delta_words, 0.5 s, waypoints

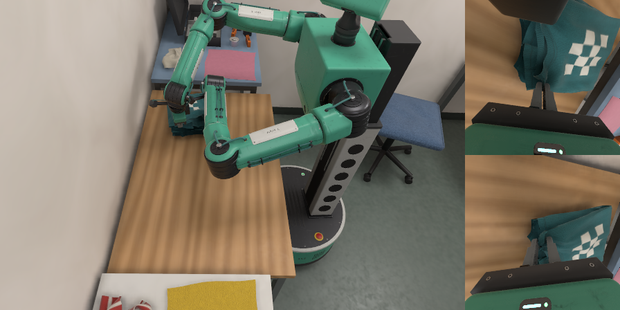R -177 923 959, -5 96 29, -24 -29 93, 18. L -59 919 1016, -14 95 28, -23 -31 92, 4. Base. Camera 999, 4 76 65, 100 -5 0

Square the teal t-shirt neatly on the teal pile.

R up 1 near 9 tipnear 9 tipright 3 L right 0 open 2 B500500500
